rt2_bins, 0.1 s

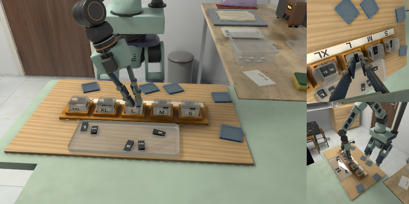R 531 61 66, 3 37 -93, 6 93 37, 18. Base. Camera 1174 122 492, -83 0 -56, 0 100 0

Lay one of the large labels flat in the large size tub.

0 128 125 134 128 128 128 208 128 128 128
